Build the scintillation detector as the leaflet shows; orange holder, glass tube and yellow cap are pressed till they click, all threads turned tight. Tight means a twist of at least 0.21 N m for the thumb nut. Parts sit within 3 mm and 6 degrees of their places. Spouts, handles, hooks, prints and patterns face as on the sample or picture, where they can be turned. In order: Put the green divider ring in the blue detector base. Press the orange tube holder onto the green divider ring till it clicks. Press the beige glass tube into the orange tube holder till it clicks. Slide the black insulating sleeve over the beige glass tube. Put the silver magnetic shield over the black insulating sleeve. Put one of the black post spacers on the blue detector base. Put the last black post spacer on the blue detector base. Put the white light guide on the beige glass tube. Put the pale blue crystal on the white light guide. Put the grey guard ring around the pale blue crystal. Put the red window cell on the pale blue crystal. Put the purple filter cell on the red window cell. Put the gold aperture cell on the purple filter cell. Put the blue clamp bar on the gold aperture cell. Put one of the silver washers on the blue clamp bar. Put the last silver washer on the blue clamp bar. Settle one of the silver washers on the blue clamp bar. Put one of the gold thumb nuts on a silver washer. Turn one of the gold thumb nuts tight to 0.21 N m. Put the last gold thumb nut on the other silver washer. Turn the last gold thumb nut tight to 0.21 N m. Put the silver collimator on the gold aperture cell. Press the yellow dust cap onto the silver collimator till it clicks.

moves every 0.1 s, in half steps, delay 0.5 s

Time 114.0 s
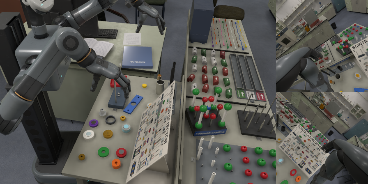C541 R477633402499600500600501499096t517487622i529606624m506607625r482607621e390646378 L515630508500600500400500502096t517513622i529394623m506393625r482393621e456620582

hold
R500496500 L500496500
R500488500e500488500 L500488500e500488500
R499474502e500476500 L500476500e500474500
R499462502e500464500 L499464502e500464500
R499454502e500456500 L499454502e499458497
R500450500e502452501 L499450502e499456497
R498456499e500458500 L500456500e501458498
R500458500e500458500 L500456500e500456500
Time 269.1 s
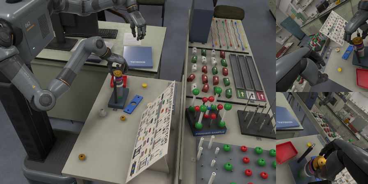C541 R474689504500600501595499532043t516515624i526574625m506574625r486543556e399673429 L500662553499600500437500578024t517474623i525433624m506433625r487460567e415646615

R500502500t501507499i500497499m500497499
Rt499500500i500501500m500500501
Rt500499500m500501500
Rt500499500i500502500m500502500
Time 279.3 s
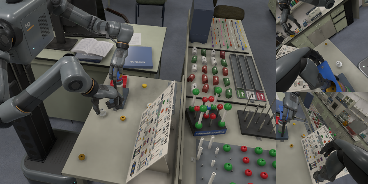C541 R472660406500600500587500549059t516509624i527584625m506584625r487541566e376656391 L472683490492600503519499598056t517492624i527419625m506419624r486457556e435658583

hold
L500500500
Lt501477497
hold
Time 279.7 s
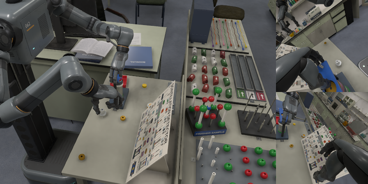C541 R472660406500600500587500549059t516509624i527584625m506584625r487541566e376656391 L472687490492600503519499598056t517492624i527419625m506419624r486457556e434660583

hold
L500498500
hold
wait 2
Lt501479498i499510499m500510499
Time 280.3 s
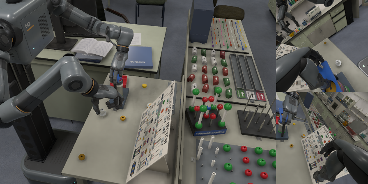C541 R472660406500600500587500549059t516509624i527584625m506584625r487541566e376656391 L472687490492600503519499598056t516492624i527419625m506419624r486457556e434659583

L500500500t501490500i500505500m500505500
Lt500501500i500499500m500501500
Lm500499500
Lt500501500i500498500m500498500
Lt500501500i500498500m500498500
Lt500503500i500497500m500497500
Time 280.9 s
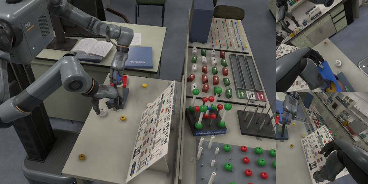C541 R472660406500600500587500549059t516509624i527584625m506584625r487541566e376656391 L472687490492600503519499598056t516492624i527419625m506419625r486457556e434660583

Lt500505500i501493500m500493500r500502504
Lt501502500r500501505
Lr500501505
Li500499500r500501506
L499490502
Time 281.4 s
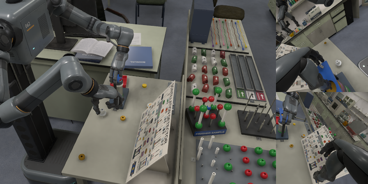C541 R472660406500600500587500549059t516509624i527584625m506584625r487541566e376656391 L472687490492600503519499598062t516494624i527417625m506417625r486457556e434659582

L499476502498500499500r500501504
L499466502
L500464500
L500474500
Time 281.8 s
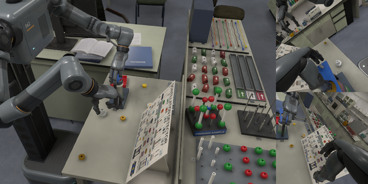C541 R472660406500600500587500549059t516509624i527584625m506584625r487541566e376656391 L472687490492600503519499598070t517497624i527410625m506410625r487458562e434659582

L500488500
hold
hold
hold
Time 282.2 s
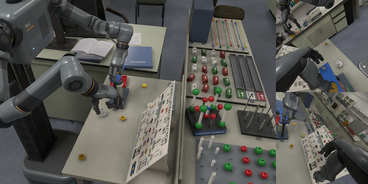C541 R472660406500600500587500549059t516509624i527584625m506584625r487541566e376656391 L472682490492600502519499598070t517497624i527410625m506410625r487460566e435658583

Li500499500m500501500
Lt500504500i501495500m500516495
Lt500510500i501489500m500537479
Lt500514499i501487499m500541462
Lt500512498i501490498m500528459
Lm500511471
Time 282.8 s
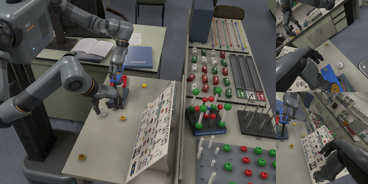C541 R472660406500600500587500549059t516509624i527584625m506584625r487541566e376656391 L472679490492600502519499598070t517497624i527410625m506410625r487460566e436657583

Lm500501488
Lm500501495
Li500499500
L513502499t500495502i500504500m500501499
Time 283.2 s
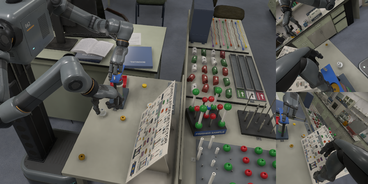C541 R472660406500600500587500549059t516509624i527584625m506584625r487541566e376656391 L472679490492600502519499598068t517509623i529397625m506451596r487460566e436657583

L533504497t500489502i499510500
L553516496499504497500i499512499
L569534500499508497500t500489500i499511494
L569556507499510497500t500490495i499512487
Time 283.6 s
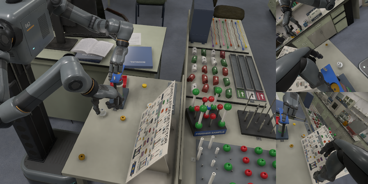C541 R472660406500600500587500549059t516509624i527584625m506584625r487541566e376656391 L472679490492600502519499598070t517513622i529398625m506456576r487460566e436657583

L557576515498512496500t500490491i499512486
L542588523499514494500t500488485i499510490
L533590526499516494500t500489488i499510496
L529590528499516494500t500490492i499509498
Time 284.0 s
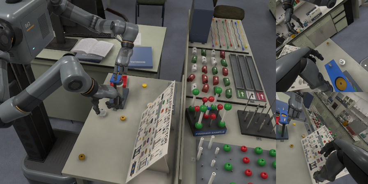C541 R472660406500600500587500549059t516509624i527584625m506584625r487541566e376656391 L480682489493600502521499598053t517502624i528410625m506456575r487460566e438656580

L529590528498516496500t500490497i499506499
L527582525498514496500t500499499i500503499
L523568520499512497500t501497499i500506498m500500498r500500499
L513544513499508497500t500499500i500500501m500499500r500500501
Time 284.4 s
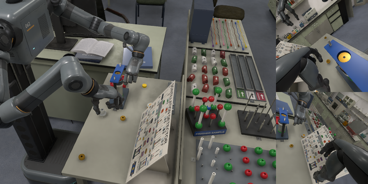C541 R472660406500600500587500549059t516509624i527584625m506584625r487541566e376656391 L492698493495600502531499595031t517488613i527425610m506456575r487460566e440656574

L504516505t500497500i500499501
L499502502t500499500i500499501m500500501r500500501
Lt500495499i499505498m500500498r500500498
Lt500498500i500499500m500501500r500500499
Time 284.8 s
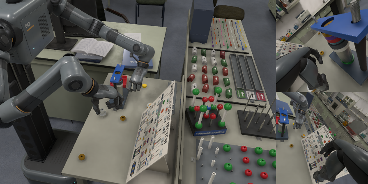C541 R472660406500600500587500549059t516509624i527584625m506584625r487541566e376656391 L498717498497600501541500591019t517479608i526432608m506456575r487460566e441657569

B504500500
Lm500500501r500500501 B513500500
B527500500
B539500500
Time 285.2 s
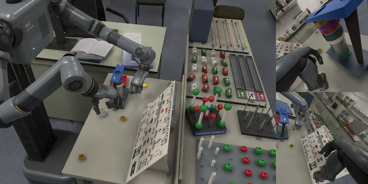C541 R472660406500600500587500549059t516509624i527584625m506584625r487541566e376656391 L499721499498600501543500590016t517477607i526433609m506456575r487460567e441657566

B549500500
B555500500
B559500500
B558500499
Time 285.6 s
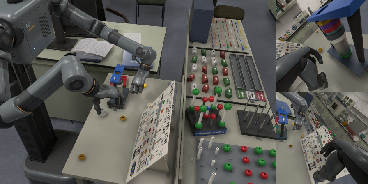C541 R474659405501600500587499549059t516509624i527584625m506584625r487541566e378656391 L502720499499600500543500590014t517475607i526432609m506456575r487460566e443657566

B554500499
B547500499
B537500500
B525500500
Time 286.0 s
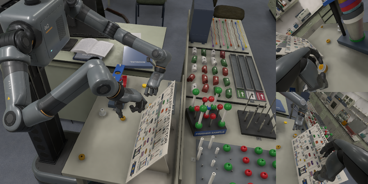C541 R497660401500600500587500549059t516509624i527584625m506584625r487541566e397657387 L524721495498600501543500590014t517475607i526432609m506456575r487460567e463657563

B512500500
hold
hold
hold
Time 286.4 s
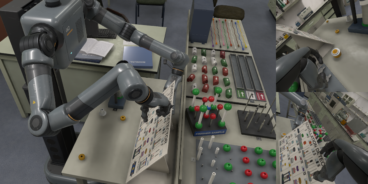C541 R519660396500600500587500549059t516509624i527584625m506584625r487541566e420656383 L546721490498600501544500590014t517475607i526432609m506456575r487460567e486657558

hold
hold
L494524501500506500500
L486546500498512499500
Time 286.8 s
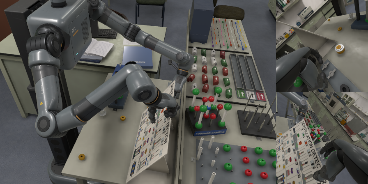C541 R523660396500600500587500549059t516509624i527584625m506584625r487541566e427656381 L550721489498600501544500590014t517475607i526432609m506456575r487460567e492657557

L497552498498510499500
L514544497499506497500
L514526497
L506510499
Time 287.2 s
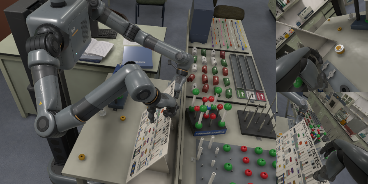C541 R523660396500600500587500549059t516509624i527584625m506584625r487541566e426656381 L550721489498600501544500590014t517475607i526432609m506456575r487460567e492657557

hold
hold
hold
hold
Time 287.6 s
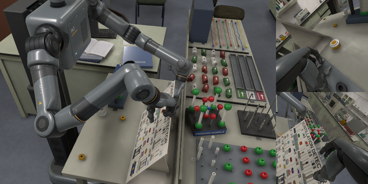C541 R523660396500600500587500549059t516509624i527584625m506584625r487541566e426656381 L550731489499600500550501587014t517475607i526432609m506456575r487460567e493657550

L498508499
L496514500
L494518501
L497518501
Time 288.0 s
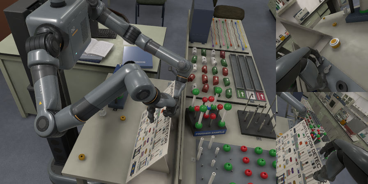C541 R522660396500600500587500549059t516509624i527584625m506584625r487541566e426656381 L551732489500600500550500587014t517475607i526432609m506456575r487460567e493657548

L499512502
L500504500
hold
hold
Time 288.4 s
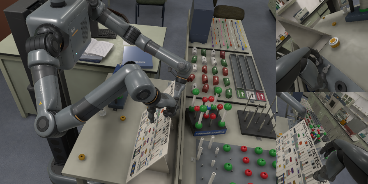C541 R523660396500600500587500549059t516509624i527584625m506584625r487541566e426656381 L550734489500600500550500587014t517475607i526432609m506456575r487460567e493657548

Lt500497500i500503500
Lt500495500i500505500
hold
Li500505500
Li500505500
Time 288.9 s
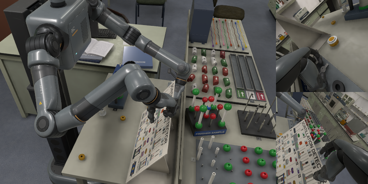C541 R523660396500600500587500549059t516509624i527584625m506584625r487541566e426656381 L550736489500600500550500587014t517475607i526432609m506456575r487460567e493658547

Lt500499500i500505500
Lt500498500i500505500
Lt500502500i500501500
Lt500499499i500502499m500500499r500500499
Lt501497498i500502498m500500497r500500497
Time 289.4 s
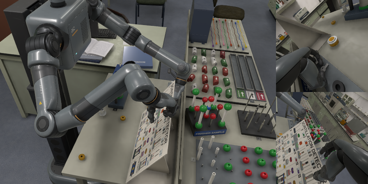C541 R523660396500600500587500549059t516509624i527584625m506584625r487541566e426656381 L550736489500600500550500587007t517470607i525437609m506456575r487460567e493658547

Lt501495498i500503498
L500498500i500504499m500500497r500500497
L500496500m500500497r500500497
L500492500m500500497r500500497
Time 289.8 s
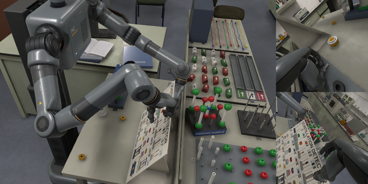C541 R523660396500600500587500549059t516509624i527584625m506584625r487541566e426656381 L550736489500600500550500587005t517470608i525442609m506456575r487460567e493657547

L500488500i500504498m500500497r500500497
L500484500
L500482500m500500497r500499498
L500488500
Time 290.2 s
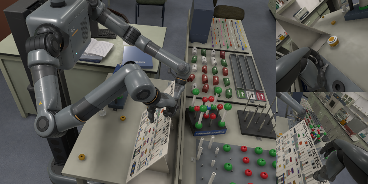C541 R523660396500600500587500549059t516509624i527584625m506584625r487541566e426656381 L550736489500600500550500587005t517470607i525442609m506456572r487460564e493657547

hold
Lt501497499m500500499r500499499
hold
L498496499
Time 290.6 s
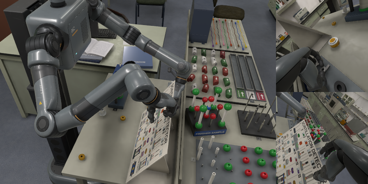C541 R523660396500600500587500549059t516509624i527584625m506584625r487541566e426656381 L550733489500600500550500587004t517470607i525442610m506456568r487460560e493658548

L496478500500494500500
L493458500500486500500
L488446500500476500500
L482442498500468500500
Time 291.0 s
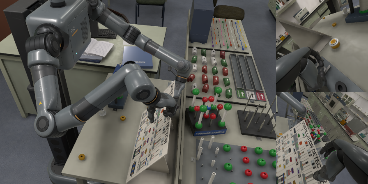C541 R523660396500600500587500549059t516509624i527584625m506584625r487541566e426656381 L550732489500600500550500587004t517470607i525442609m506456566r487459559e493658549

L479444499500466500500
L481446497500464500500
L479448496499462502500e475508550
L479450496499464502500
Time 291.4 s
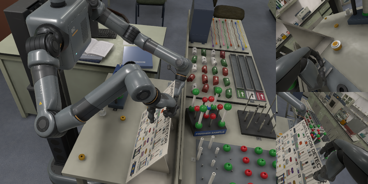C541 R523660396500600500587500549059t516509624i527584625m506584625r487541566e426656381 L549727489500600500546500589004t517470607i525442609m506456565r487458558e491659554

L479452496500464500500
L481452497500464500500
L479452496499464502500
L479452496499462502500
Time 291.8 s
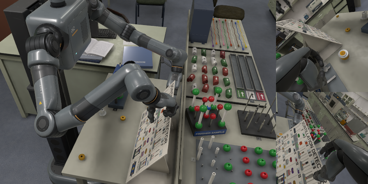C541 R523660396500600500587500549059t516509624i527584625m506584625r487541566e426656381 L545715488500600500522500598004t517470607i525442609m506456565r487458558e485662566

L481452493500462500500
L482454491500464500500
L483456489500464500500
L484456485500464500500
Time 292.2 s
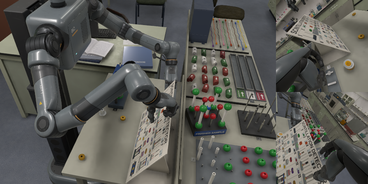C541 R523660396500600500587500549059t516509624i527584625m506584625r487541566e426657381 L541705487500600500495500600004t517470607i525442609m506456565r487458558e480664575

L484458480500464500500
L486460477500462500500
L489460474502462501500
L490462472502464501500
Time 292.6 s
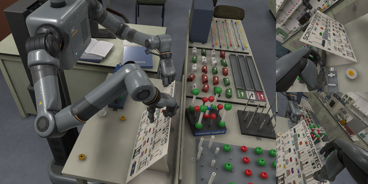C541 R523660396500600500587500549059t516509624i527584625m506584625r487541566e426657381 L537694486500600499467500595004t517470607i525442609m506456565r487458558e476666578

L493468474500470500500
L495476478500476500500
L499486487500486500500
hold
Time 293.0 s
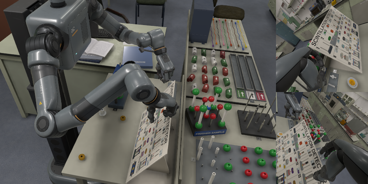C541 R523660396500600500587500549059t516509624i527584625m506584625r487541566e426657381 L534685482500600499443501582004t517470607i525442609m506456565r487458558e476668574

hold
L499500502 B499500500
B493500500
B481500500
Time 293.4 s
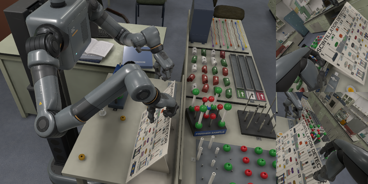C541 R523660396500600500587500549059t516509624i527584625m506584625r487541566e426657381 L532678477500600499425500566004t517470607i525442609m506456565r487458558e478669567

B468500500
B456500500
B447500500
B441500500
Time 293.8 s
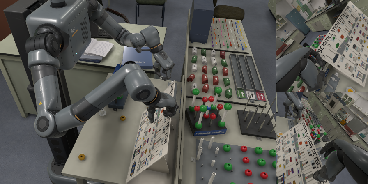C541 R523660396500600500587500549059t516509624i527584625m506584625r487541566e426657381 L532678477500600499424500565004t517470607i525442609m506456565r487458558e478669566

B438500500
B437500500
B440500500
B447500501
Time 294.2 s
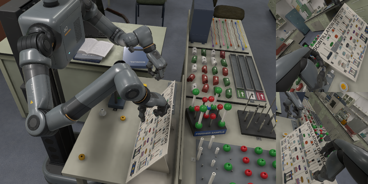C541 R511660398500600500587500549059t516509624i527584625m506584625r487541566e414657384 L521678479499600499424500565004t517470607i525442609m506456565r487458558e466669569

B455500501
B466500500
B479500500
hold
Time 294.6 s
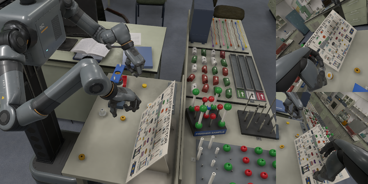C541 R485660403500600500587500549059t516509624i527584625m506584625r487541566e388657389 L494678484500600499424500565004t517470607i525442609m506456565r487458558e440669573

hold
B500500500
L506506499500492500500t500497500i500504497
L501506498500484500500
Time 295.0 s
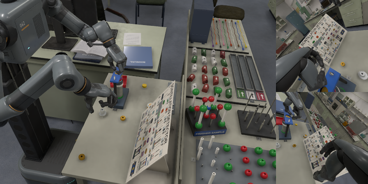C541 R464659407501600500587499549059t516509624i527584625m506584625r487541566e369657392 L473677488500600499424501565004t517470607i525442609m506456565r487458558e421669577

L498518499500484500500
L502528497500488500500
L504524498500492500500
hold
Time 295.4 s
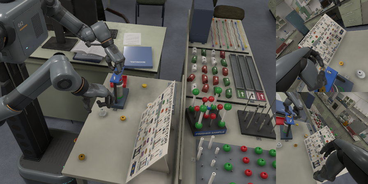C541 R464660407500600500587500549059t516509624i527584625m506584625r487541566e367657393 L473678488500600499424500565004t517470607i525442609m506456565r487458558e419669578

hold
L499498502
hold
hold
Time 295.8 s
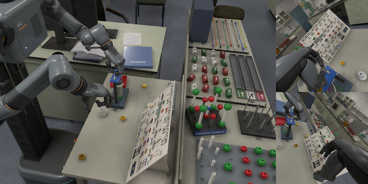C541 R463659407500600500587500549059t516509624i527584625m506584625r487541566e367657393 L473681488500600499418500557005t517470608i525443608m506456565r487458558e417671576

hold
L502500501
hold
hold
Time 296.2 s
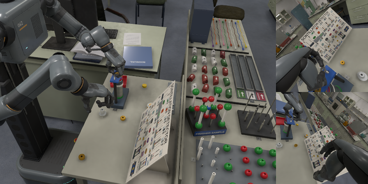C541 R463660407500600500587500549059t516509624i527584625m506584625r487541566e367657393 L473682488500600499417500555005t517470608i525443608m506456565r487458558e417671576

hold
Lt502496498i500503499
L500500500499500502500
L498502499500500504500
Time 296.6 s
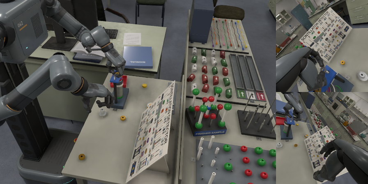C541 R463660407500600500587500549059t516509624i527584625m506584625r487541566e367657393 L474683488500600499417500555005t517470608i525443608m506456565r487458558e417671576

L497504498498500506500
L495504497
L497506498498500503500
L498508499
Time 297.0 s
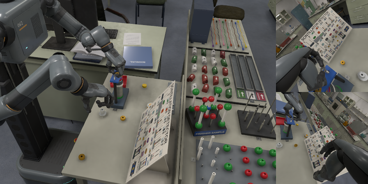C541 R463660407500600500587500549059t516509624i527584625m506584625r487541566e367657393 L474682488500600499417500555005t517470608i525443608m506456565r487458558e417671576

L499510502
L499512502
L499518502
L500524500
